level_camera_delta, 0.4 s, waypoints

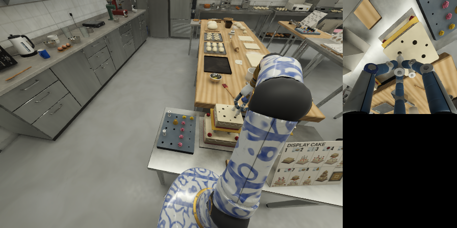R 386 471 448, -1 100 0, -24 0 97, 11, tips 0 -14 145, 11 7 145, -12 6 145. Base. Camera 801, 0 76 65, 100 0 0

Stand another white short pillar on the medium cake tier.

R499509499500499500489t500516491i480489487m521489485 B500500500
